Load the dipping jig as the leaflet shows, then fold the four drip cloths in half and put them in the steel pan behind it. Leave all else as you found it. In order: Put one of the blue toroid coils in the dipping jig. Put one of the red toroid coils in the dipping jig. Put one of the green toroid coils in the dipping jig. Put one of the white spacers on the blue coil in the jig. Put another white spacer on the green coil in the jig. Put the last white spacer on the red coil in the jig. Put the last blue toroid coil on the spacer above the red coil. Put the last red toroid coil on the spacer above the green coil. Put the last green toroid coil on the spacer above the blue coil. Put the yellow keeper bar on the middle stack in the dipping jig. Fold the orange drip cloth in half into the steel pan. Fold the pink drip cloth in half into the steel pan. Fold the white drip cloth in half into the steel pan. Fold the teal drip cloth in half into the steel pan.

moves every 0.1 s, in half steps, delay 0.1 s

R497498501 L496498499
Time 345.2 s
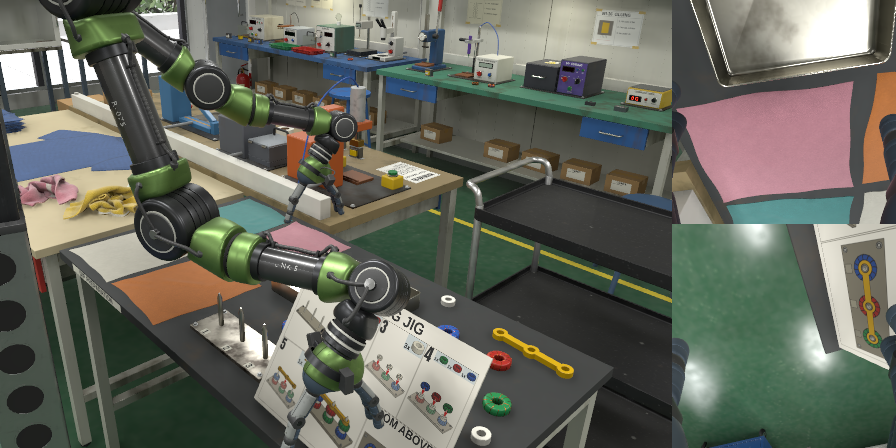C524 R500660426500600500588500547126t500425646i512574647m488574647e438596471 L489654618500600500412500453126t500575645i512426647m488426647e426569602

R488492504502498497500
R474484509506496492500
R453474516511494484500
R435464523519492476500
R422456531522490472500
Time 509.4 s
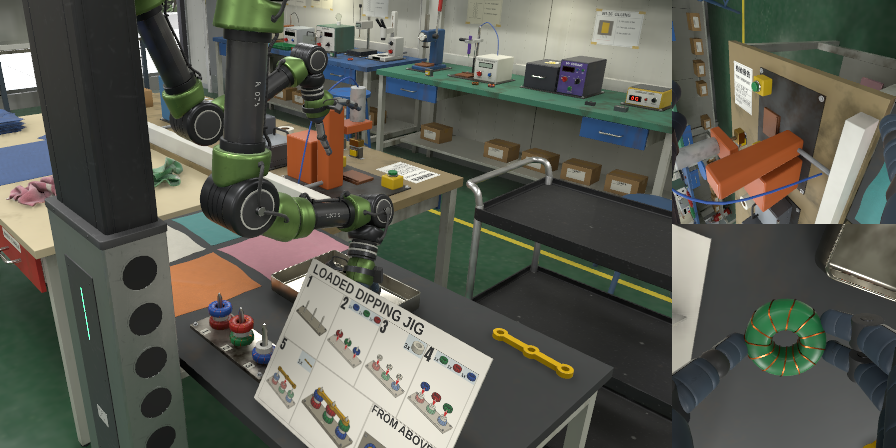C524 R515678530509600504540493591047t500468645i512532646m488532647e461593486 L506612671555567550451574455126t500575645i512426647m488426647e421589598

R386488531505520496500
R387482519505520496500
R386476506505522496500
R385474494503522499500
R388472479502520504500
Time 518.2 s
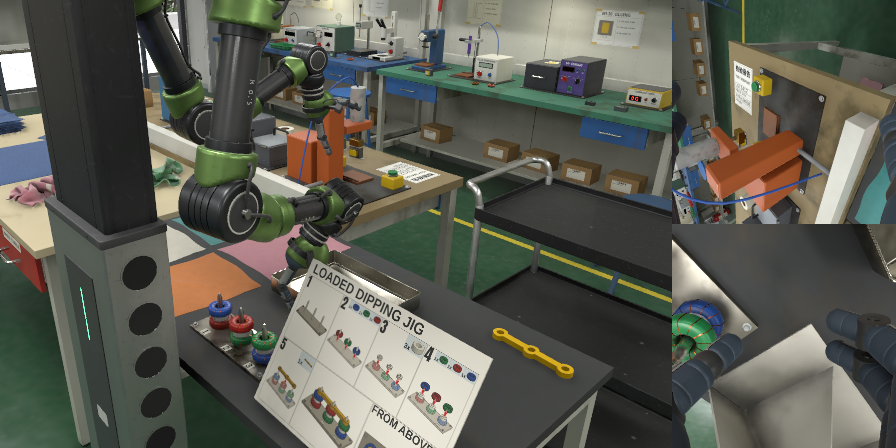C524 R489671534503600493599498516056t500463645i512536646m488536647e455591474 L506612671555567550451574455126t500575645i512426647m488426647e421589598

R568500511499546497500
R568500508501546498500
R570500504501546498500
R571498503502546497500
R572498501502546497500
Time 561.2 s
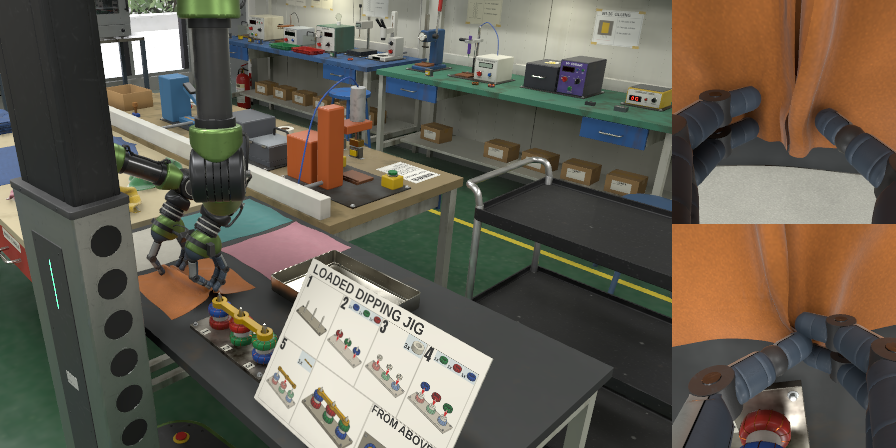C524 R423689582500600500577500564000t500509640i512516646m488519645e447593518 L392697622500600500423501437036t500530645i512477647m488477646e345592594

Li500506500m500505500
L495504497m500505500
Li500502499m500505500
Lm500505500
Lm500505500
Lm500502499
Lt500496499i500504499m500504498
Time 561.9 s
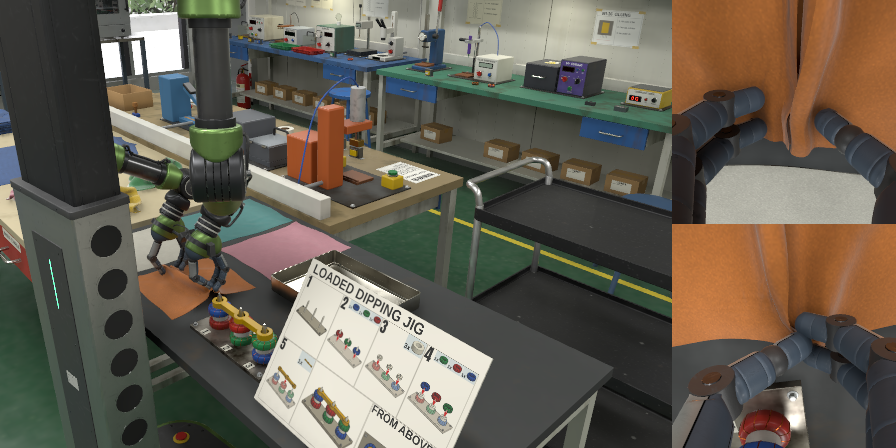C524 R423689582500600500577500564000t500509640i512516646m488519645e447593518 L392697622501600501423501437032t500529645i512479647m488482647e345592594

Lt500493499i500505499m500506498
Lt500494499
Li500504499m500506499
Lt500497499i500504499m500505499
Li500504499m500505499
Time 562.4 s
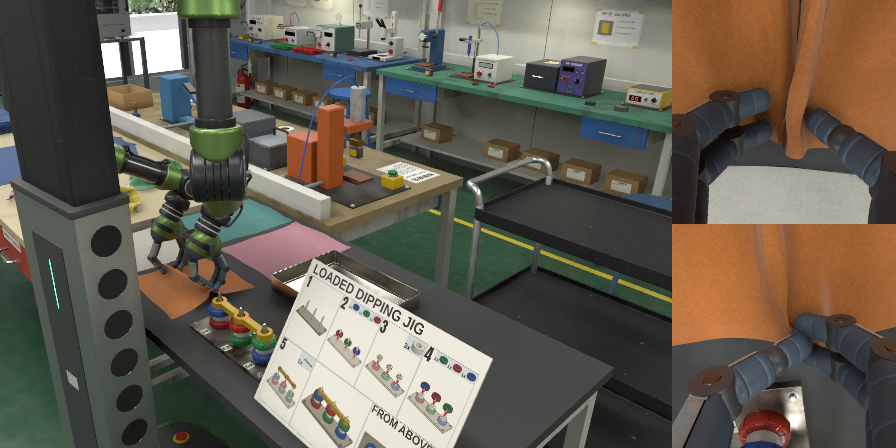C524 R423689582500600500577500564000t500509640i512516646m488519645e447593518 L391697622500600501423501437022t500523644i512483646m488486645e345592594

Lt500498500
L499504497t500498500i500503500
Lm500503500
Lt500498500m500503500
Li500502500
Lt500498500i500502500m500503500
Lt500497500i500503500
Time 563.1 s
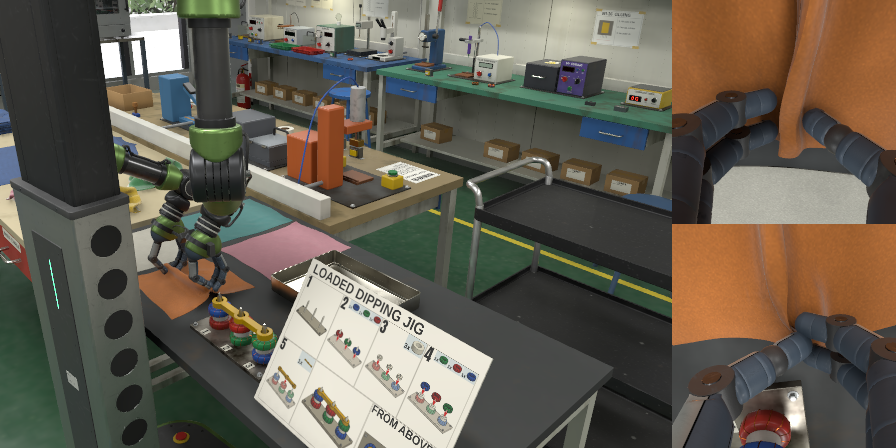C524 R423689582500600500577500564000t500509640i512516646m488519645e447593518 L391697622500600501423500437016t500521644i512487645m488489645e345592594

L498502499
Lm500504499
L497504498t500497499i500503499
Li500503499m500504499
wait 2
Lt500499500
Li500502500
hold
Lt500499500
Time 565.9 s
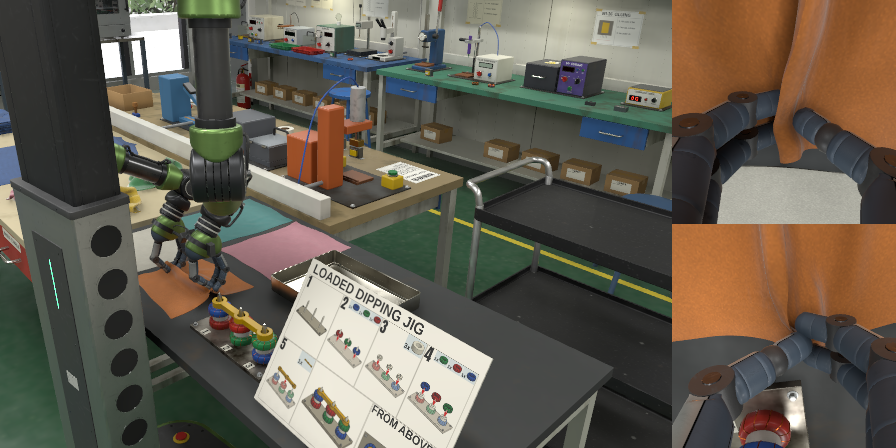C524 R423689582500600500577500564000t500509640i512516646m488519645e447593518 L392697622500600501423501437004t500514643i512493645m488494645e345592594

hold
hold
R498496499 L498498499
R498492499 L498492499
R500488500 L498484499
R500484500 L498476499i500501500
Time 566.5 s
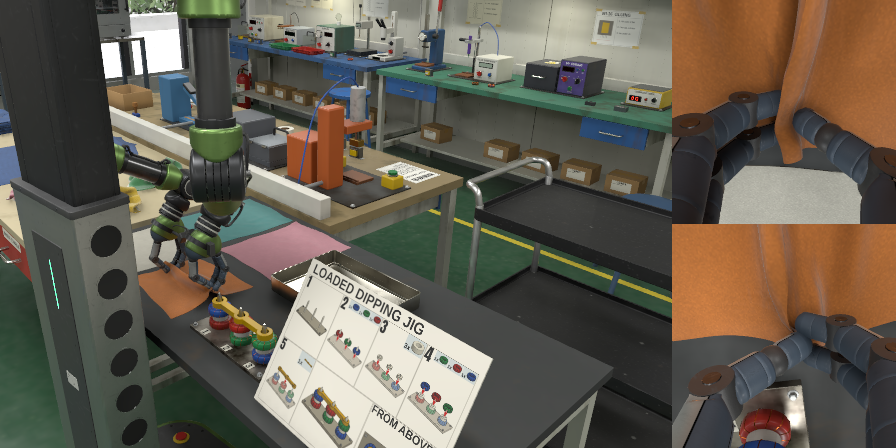C524 R423689582500600500577500564000t500509640i512516646m488519645e447593518 L391697621500600500423500437002t500514643i512494645m488496645e345592594

R501482498 L498470499
R499480497 L501468498t500498500
R498480499 L501468498
R500480500 L501470498
R500482500 L500470500i500502500m500503500
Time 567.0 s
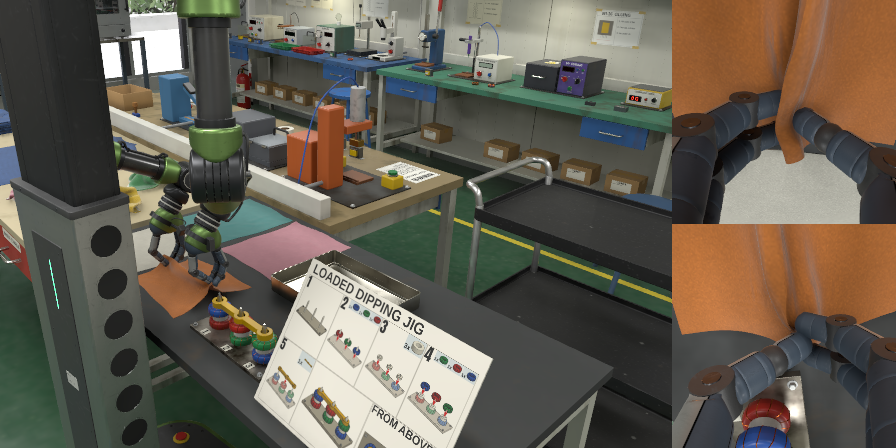C524 R423685582500600500577500564000t500509640i512516646m488519645e447593516 L391691621500600500423500437002t500514644i512494645m488496645e342591592

R500482500 L500470500
R498482499 L498468499t500498499m500503499
R498480499 L498468499t500497499i500503499m500503499
R499480497 L498468499
R501480498 L500470500
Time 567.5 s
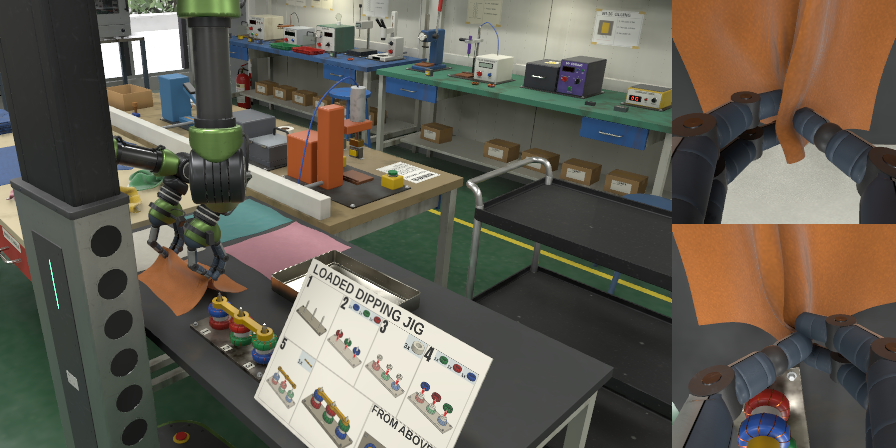C524 R423681582500600500577500564000t500509640i512516646m488519645e447592514 L391685621500600500423500437001t500514644i512495645m488497646e340590591

R500480500 L500470500
R500482500 L500470500
R500484500 L498474499
R500488500 L498480499
R500492500
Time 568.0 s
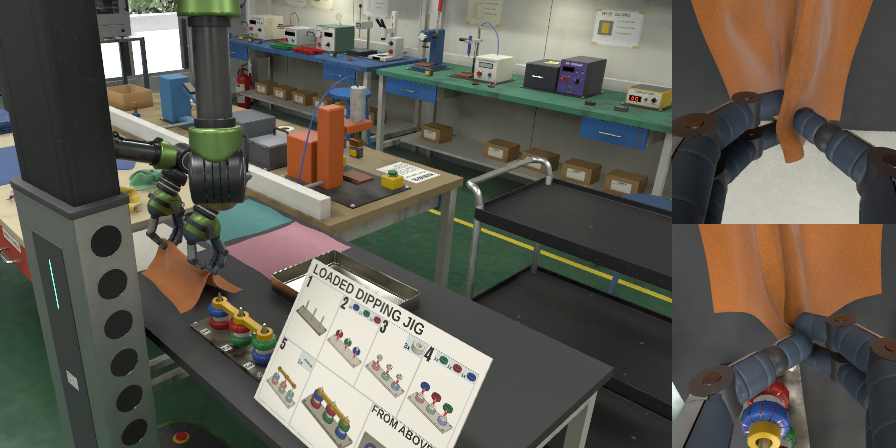C524 R423677582500600500577500564000t500509640i512516645m488519645e447592513 L391678621500600500423500437001t500514644i512495645m488497646e338589589

hold
L501498498
hold
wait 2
R498494499502502497500 L500492500502500497500
R498486499506502492500 L500482500506500492500
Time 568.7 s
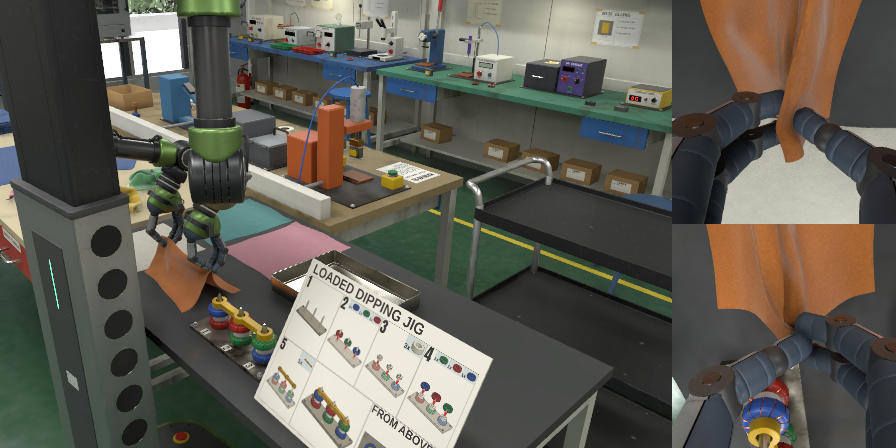C524 R423676582500600500577500564000t500509640i512516646m488519645e447592513 L391677621500600500423500436001t500514644i512495645m488497646e337589589

R498476499511502488500 L500472500509500487500
R501466498514500483500 L500464500514500483500
R503456502519500479500 L503456502518500478500
R507448505520500475500 L505448503520500475500
R509446508520500475500 L509446508520500475500
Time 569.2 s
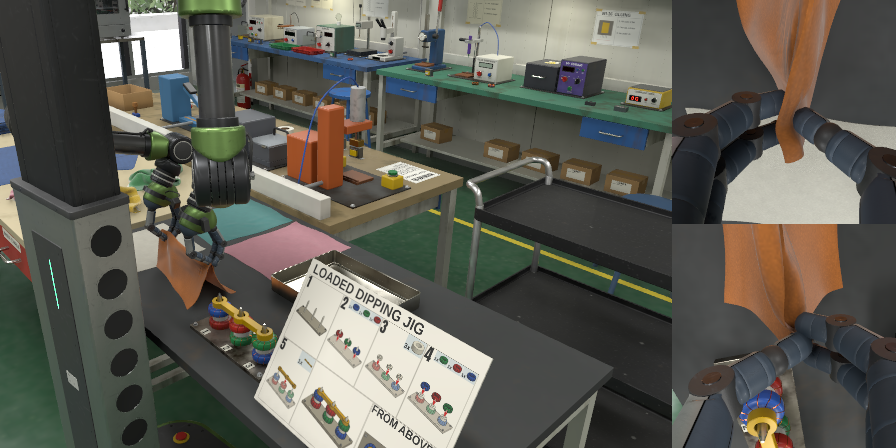C524 R423671582509599507577488563000t500509640i512516645m488519645e450591508 L392671622509599507423512437001t500514644i512495645m488497646e331586586

R514448512519500476500 L512446511520500475500
R521450515519500476500m500489496 L520450514519500476500
R530450516519500476500 L530450516519500476500
R542450517518500478500 L544450518518500478500
R554452518518500478500 L552452519518500478500
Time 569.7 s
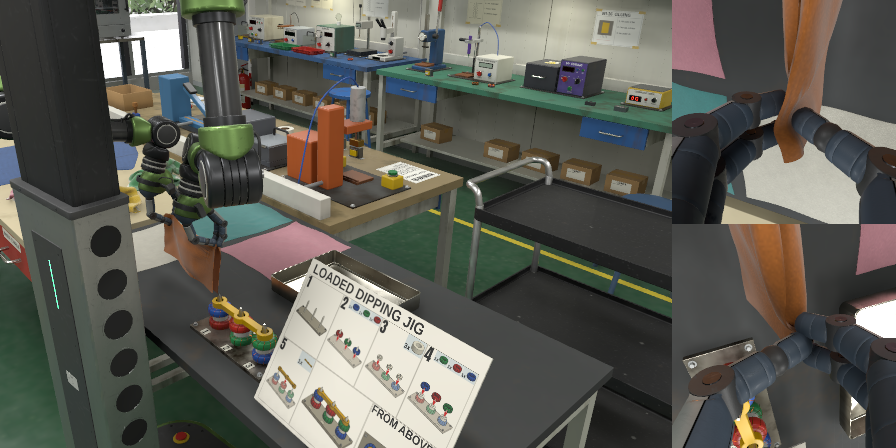C524 R427661585526594521573466559000t500509639i512516645m488519645e455589504 L395661624526594521427533440001t500514644i512495645m488497646e321581581

R562454519516500480500 L562454519516500480500
R570460519515500481500 L568458521515500481500
R572466518513500485500 L572466518513500485500
R572474518510500490500 L574474517510500490500
R571484513506500492500 L573484514506500492500
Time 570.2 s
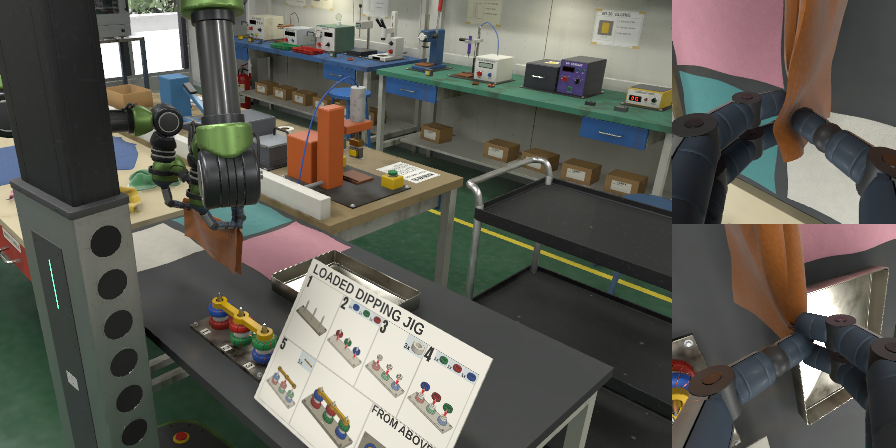C524 R440651589538587531568451555000t500509639i512516645m488518645e454588499 L408651629539587531433550445000t500514644i512495645m488497646e320582587

R570492512 L570492512
R569496506 L568496508501500498500
R568498503 L568498503
R570500500 L570498500
R572500498 L572500498
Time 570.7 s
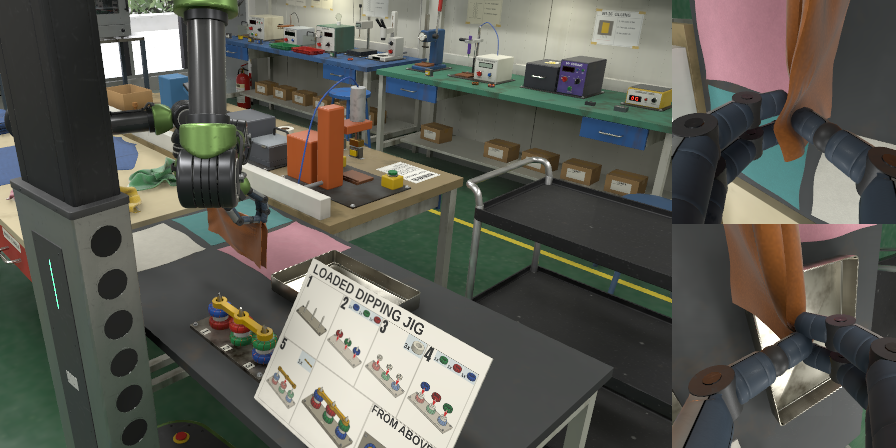C524 R455649592541585534566447554000t500509639i512516645m488518645e446587497 L423649631541585534435553446000t500514644i512495645m488497646e330588594

R573500497 L574500495
R575498493 L575500493
R576500492 L576498492
R576500489 L577498490
R577500487 L576500489
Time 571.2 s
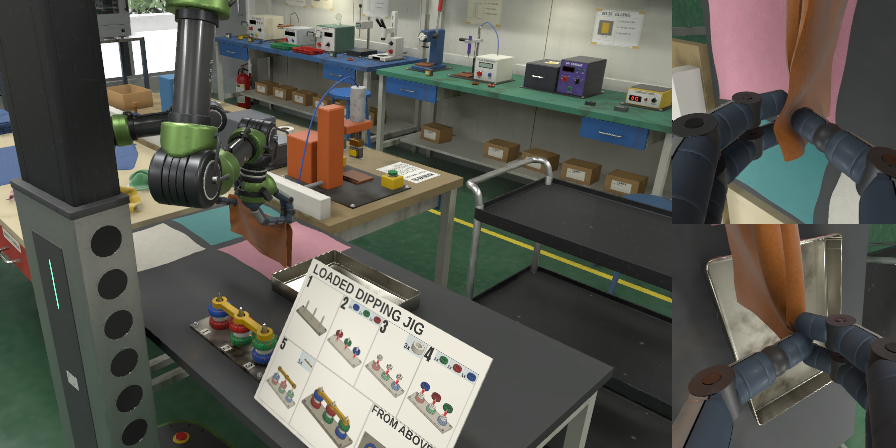C524 R470649591541585534566447554000t500509639i512516645m488518645e436588499 L438649630541585534435553446000t500514644i512495645m488497646e343592600

R577498487 L577500487
R577498487 L577500487
R577498487 L578498486
R578500486 L578498486
R578500486 L577498487
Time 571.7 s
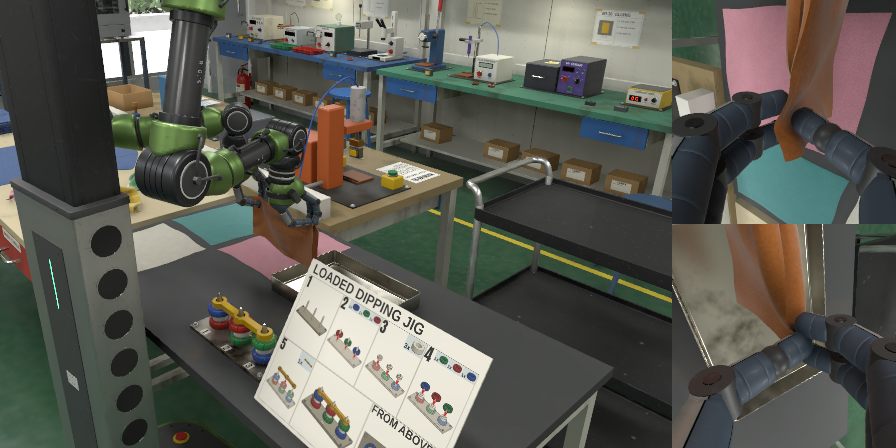C524 R486649589541585534566447554000t500509639i512516645m488518645e429589507 L455649628541585534435553446000t500514644i512495645m488497646e358594604

R575500486 L577498487
R574498488 L574498488
R573498490 L574498488
R574498491 L573500490
R573500490 L572500491
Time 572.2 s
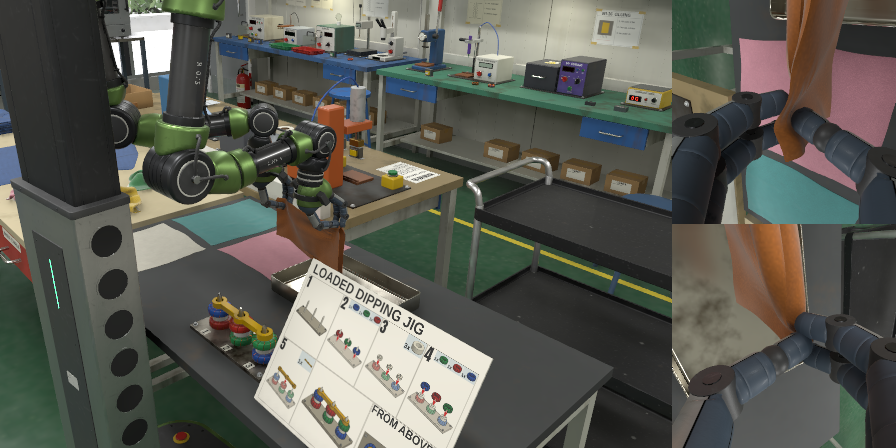C524 R502649586541585534566447553000t500509639i512516645m488518645e429592517 L471649626541585534435553446000t500514644i512495645m488497646e373593606

R573502490499502502500 L572502491499500502500
R573502490 L573502490
R573502490499500502500 L573502490496502502500
R573502490497500501500 L573502490
R573504490496500502500 L572502491496500502500
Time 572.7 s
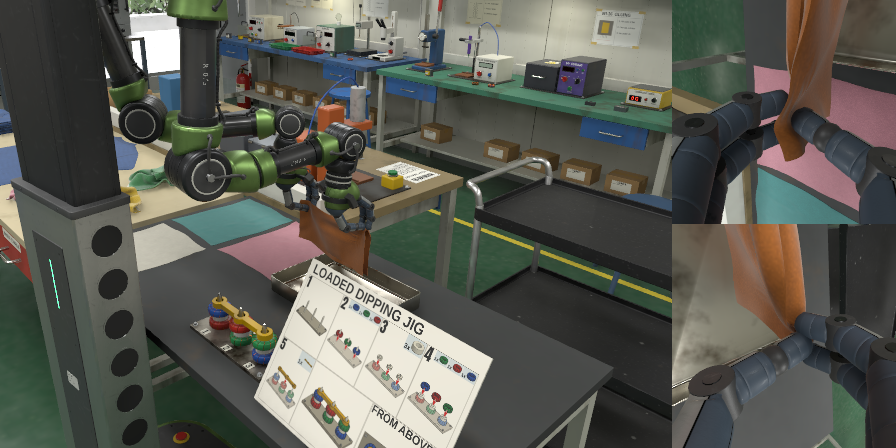C524 R518650584540585533567448553000t500509639i512516645m488518645e436594526 L486650624540585533434552446000t500514644i512495645m488497646e389590607

R573504490 L573504490
R570504490496500502500 L570504490498500503500
R563504490 L563504490
R555502491498500503500 L555502491
R543502493 L542502492497500501500
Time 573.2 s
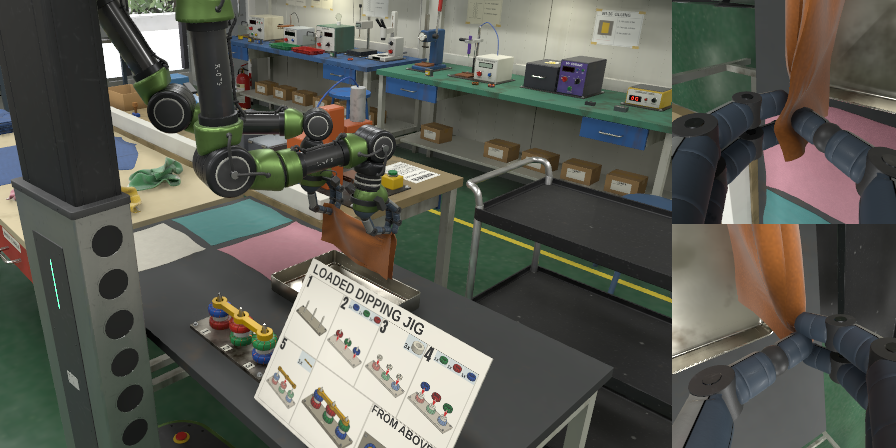C524 R533651582538587532567450555000t500509639i512516645m488518645e447594533 L502651622539587531433550445000t500514644i512495645m488497646e406583608

R529500496 L529500496
R515500496 L517500497
R506498499 L506498499
L498498499500500500500
hold
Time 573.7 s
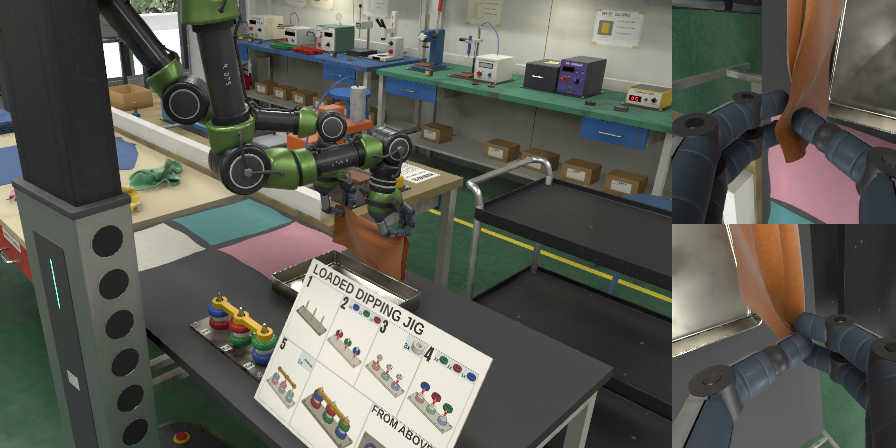C524 R540652581537587531568451555000t500509639i512516645m488518645e453594536 L509652621538587530433549445000t500514644i512495645m488497646e414579608

hold
hold
hold
hold
R496496499 L494498501
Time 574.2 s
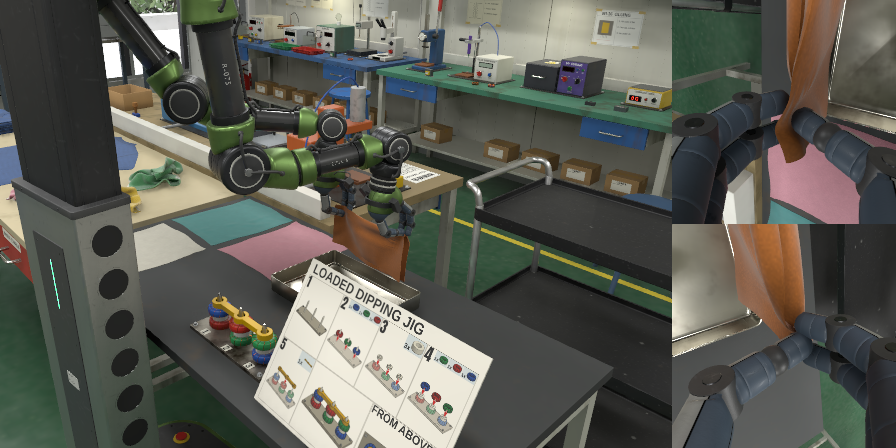C524 R540652581537587531568451555000t500509639i512516645m488518645e453594536 L508652621538587530433549445000t500514644i512495645m488497646e414579608

hold
hold
hold
R497498501
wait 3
R497502501 L497502501
R497514501e502516501 L497514501e504514501
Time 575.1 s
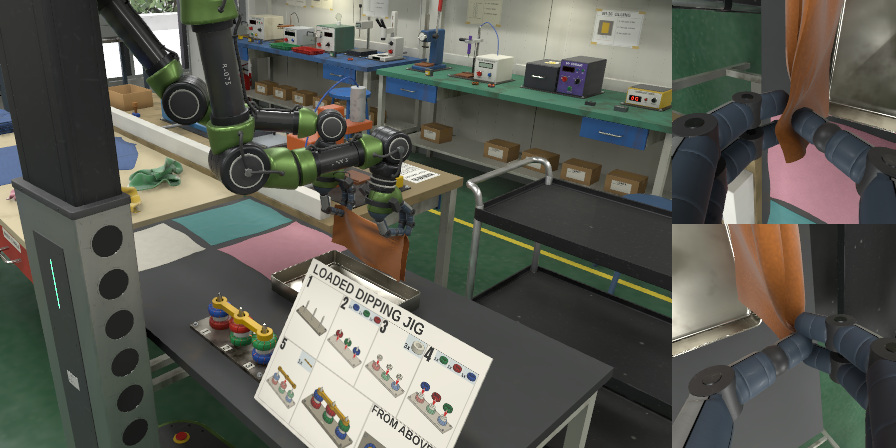C524 R540652582537587531568451555000t500509639i512516645m488518645e453594536 L508652621538587530433549445000t500514644i512495645m488497646e413579608

R497532501e502534501 L497532501e504532501
R497550501e502550501 L496550499e504548501
R497558501e502554501 L498558499e504552501
R497558501e502554501 L498558499e504552501
R497546498e502554501 L498546499e503552499
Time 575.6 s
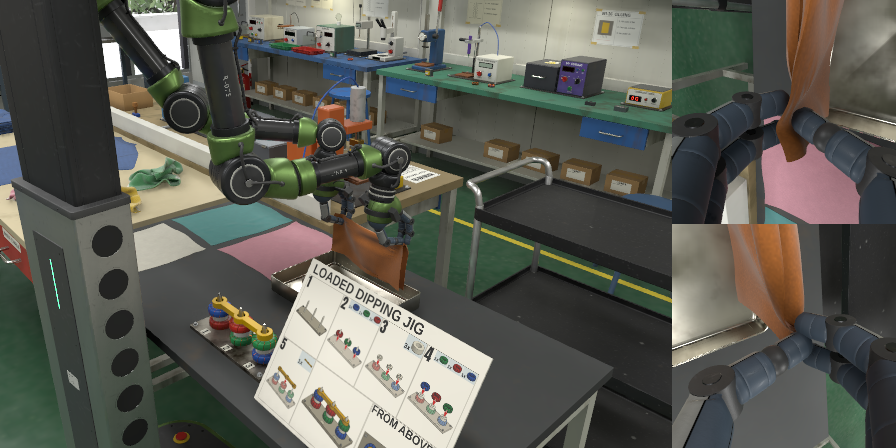C524 R540659582537587531568451555000t500509639i512516645m488518645e453600536 L508659621538587530432549445000t500514644i512495645m488497646e414585608

R497528498e502540501 L497528501e500540500
hold
R497502501
L496500499
hold
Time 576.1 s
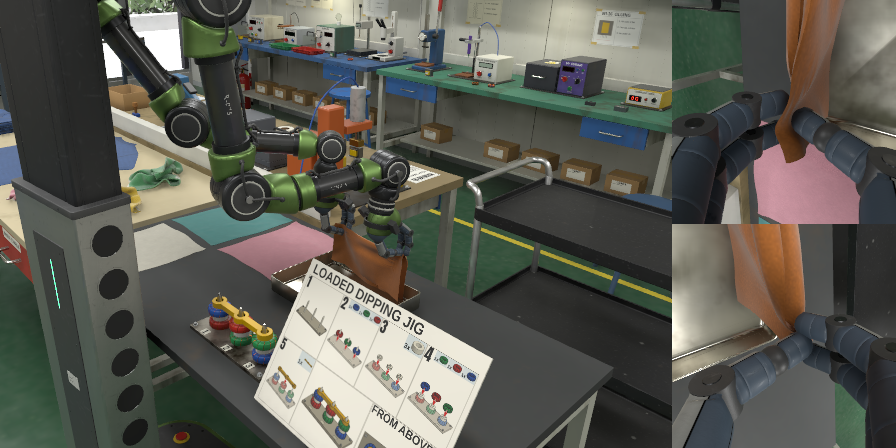C524 R540665582537587531568451555000t500509639i512516645m488518645e453607536 L508665621538587530433549445000t500514644i512495645m488497646e413593608

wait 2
R496500495497502501500 L495502497501500503500
R496502492496502502500 L496504492499502504500
R493508485495502504500 L493508485497502508500
R494512481494500505500 L494510481494502508500
R490516476492500509500 L489516478492500509500
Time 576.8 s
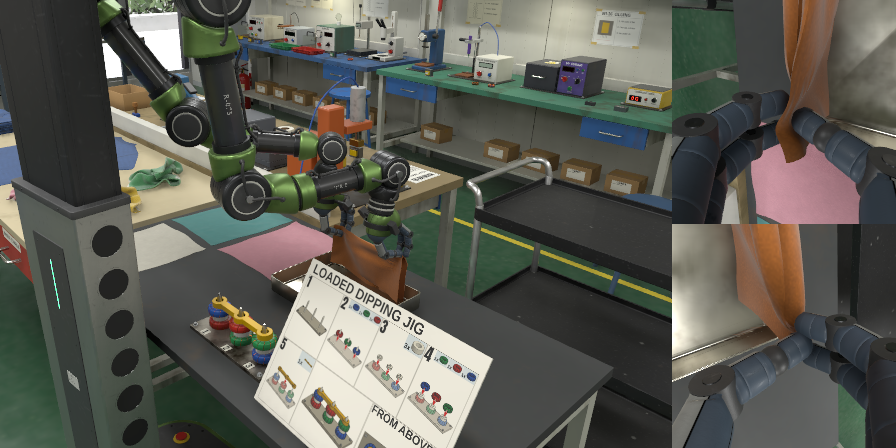C524 R540666581537588529569453555000t500509639i512516645m488518645e453607536 L508666620536588530431547445000t500514644i512495645m488497646e415592608

R487520474490500510500 L485520475492500509500t500497499
R481524475490500510500 L481526475492500509500
R480526476493500510500 L480526476492500509500
R478526480494500508500 L479526478492500509500
R476526479494500508500 L478526480494500508500
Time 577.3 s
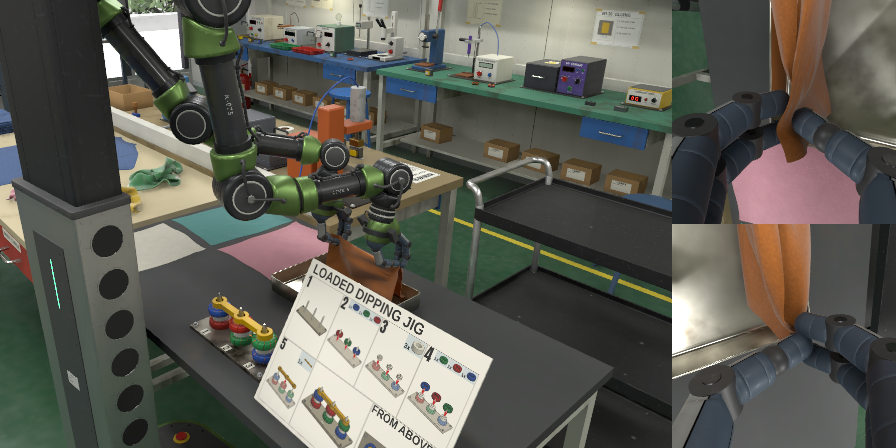C524 R537671575531592524572461558000t500509639i512516645m488518645e454607536 L505671615530592525428539443000t500514644i512495645m488497646e417590608

R476528479493500507500 L478528480494500508500
R478528480493500507500 L475528480494500508500
R478526482 L478526482
R481522485497500505500 L480522484495500504500
R484518489 L484518489
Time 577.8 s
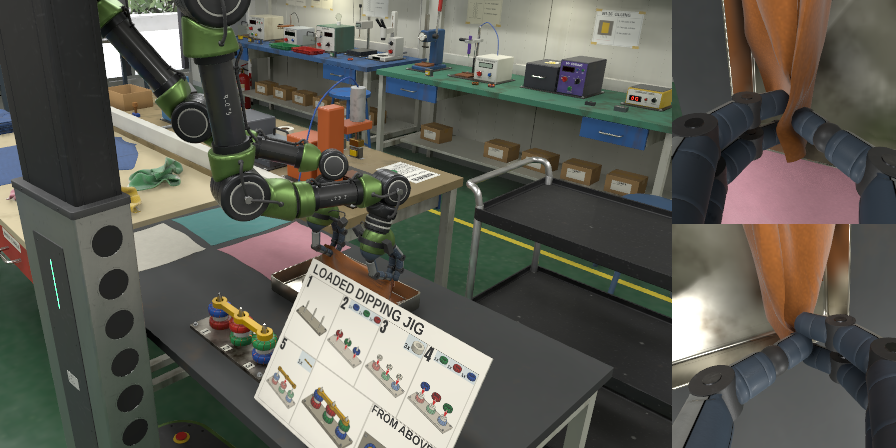C524 R533677571526595520574467559000t500509639i512515645m488518645e453607535 L501677611525595521426533441000t500514644i512495645m488497646e418589607

R487514491 L487512491
L492508494
hold
hold
L497498501
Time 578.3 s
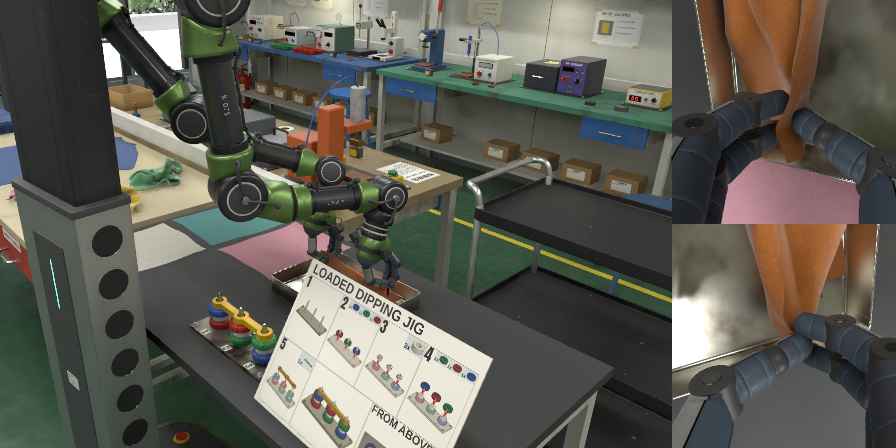C524 R531680569524595519574469560000t500509639i512515645m488518645e452607535 L499680609524595519426531440000t500514644i512495645m488497646e418590606

hold
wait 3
R498498499
R497500498 L494500498499500502500
R495502494499500502500 L492502497
R492506494 L490506493
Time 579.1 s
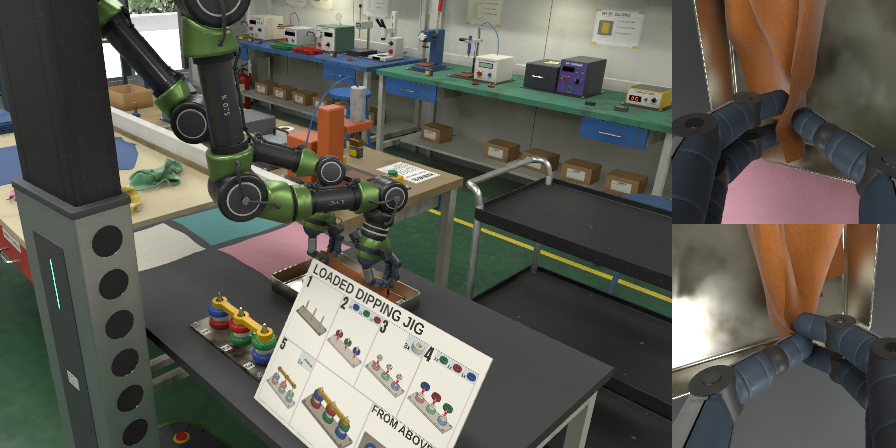C524 R531680569524595519574469560000t500509639i512515645m488518645e452607535 L499680609524595519426530440000t500514644i512495645m488497646e418590607

R490508493498500503500 L490508493499500502500
R488508492 L488508492
R488508492 L490506493499500502500
R488508492497500501500 L488506492499500502500
R488508492 L488508492498500503500
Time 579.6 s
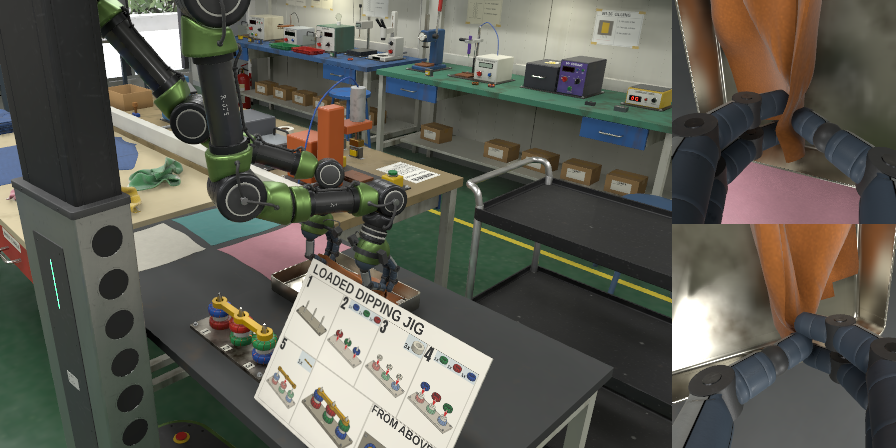C524 R529682568522596518575471560000t500509639i512515645m488518645e451608535 L497682607522596518425529440000t500514644i512495645m488497646e418590606

R488506492498500503500 L488508492
R488506492 L488508492
R490508490 L488508492499500502500
R488508492499500502500 L488508492
R488508492497500501500 L488506492497500501500
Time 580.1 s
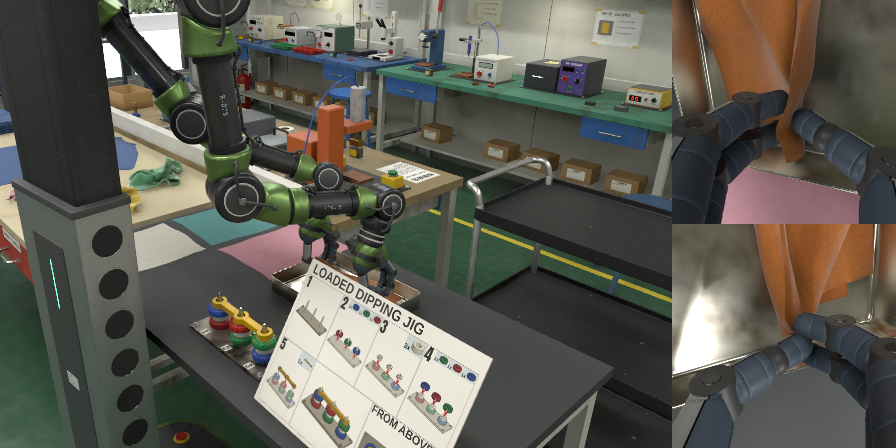C524 R527684566521596517575473560000t500509639i512515645m488518645e451608534 L495684606521596518425527440000t500514644i512495645m488497646e418590606

R488506492 L488506492497500501500
R488508492497500501500 L488508492
R490508493499500502500 L490508493499500502500
R490508493 L488508492
R491508492499500502500 L488506492498500503500
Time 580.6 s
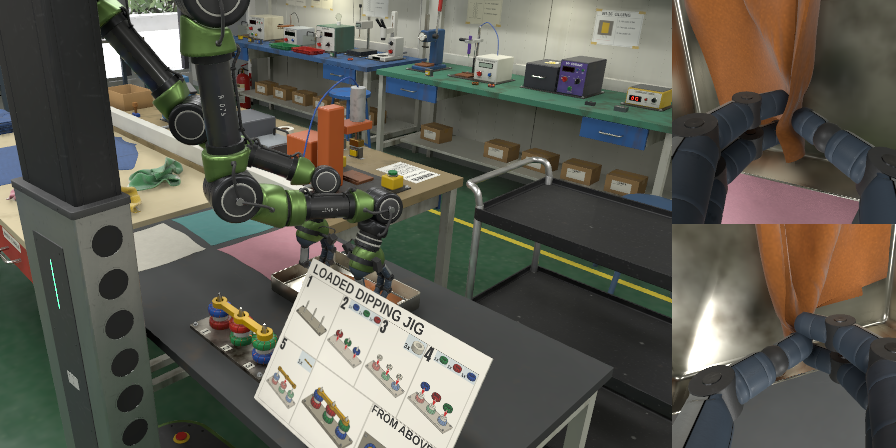C524 R525686564520597516575475561000t500509639i512515645m488518645e450608534 L493686604520597516425526439000t500514644i512495645m488497646e417590605

R488508492499500502500 L488508492
R488506492499500502500 L488508492
R488506492499500502500 L488508492499500502500
R488506492 L488506492
R490508490499500502500 L488506492499500502500
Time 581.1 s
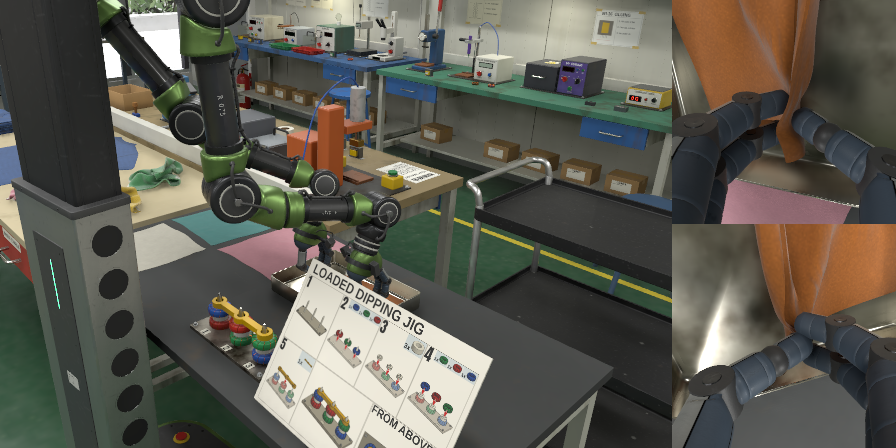C524 R524688563519597515576476561000t500509639i512515645m488518645e449608533 L492688602518597515424524439000t500514644i512495645m488497646e417590605

R490508490 L488506492
R490508490499500502500 L488508492
R488506492 L488508492499500502500
R488506492497500501500 L488508492
R488508492 L488506492
